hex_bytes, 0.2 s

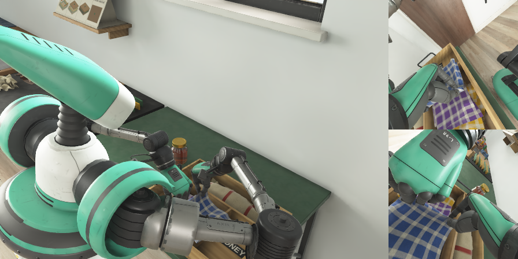R 57 792 903, 1 100 0, -68 0 73, 0, tips 14 37 125, 16 52 126, 7 45 63, -10 43 56, -22 42 51. L -27 792 820, 0 100 -1, -71 1 70, 0, tips 15 -38 125, 16 -53 126, 6 -45 63, -10 -43 56, -22 -42 51. Base. Camera 888, 2 52 85, 100 -5 0

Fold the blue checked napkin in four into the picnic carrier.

80180780A800800800FEE80080080080080080080080080080080080080080080080480380F800800800FF3800800800800800800800800800800800800800800800800800800
